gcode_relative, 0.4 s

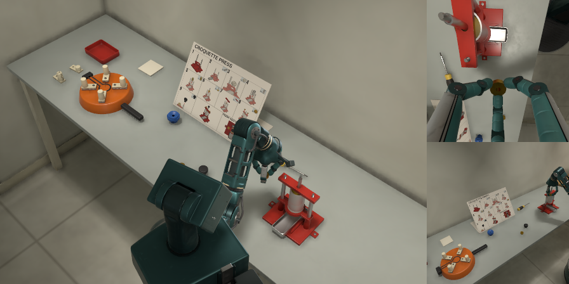R 372 -455 236, 0 0 -100, 20 98 0, 23, tips 0 -19 152, 18 10 152, -17 10 152. Base. Camera -475 205 1537, 60 -33 -73, -49 -87 -1

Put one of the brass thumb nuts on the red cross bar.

G91 G1 X-3.3 Y-12.5 Z0.1 A0.0 B0.0 C5.0 S7.4
M100 (index) -0.7 -1.3 -0.4
